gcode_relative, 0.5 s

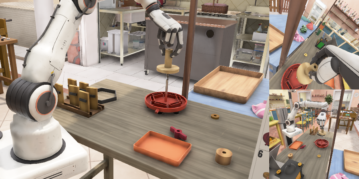R 719 110 279, 1 0 -100, 34 -94 0, 24, tips 21 43 177, 34 88 178, 9 89 178, -14 60 80, -31 59 73. Base. Camera -152 -791 589, 56 74 -37, 80 -59 2

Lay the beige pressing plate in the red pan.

G91 G1 X-0.1 Y0.0 Z-34.2 A0.0 B0.0 C0.0 S9.1
